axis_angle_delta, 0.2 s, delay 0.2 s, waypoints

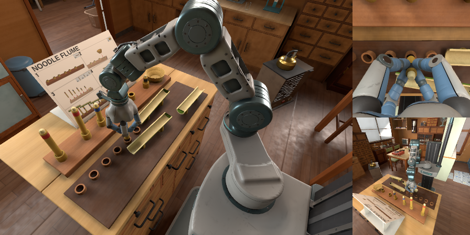R 540 10 92, 2 0 -100, -69 -72 -2, 15, tips 0 -17 156, 17 0 157, 0 18 157, -18 0 157. Base. Camera 153 318 694, 31 -59 -74, -85 -53 6

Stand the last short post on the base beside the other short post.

position: 3.2 -5.1 5.0; rotation: -0.98 -0.16 -0.09 0.4; gripper: 0.1; thumb: 0.0 1.7 -1.0; index: -2.9 0.0 -1.9; middle: 0.0 -2.8 -1.8; ring: 2.9 0.0 -1.9
base: 0.0 0.0 0.0
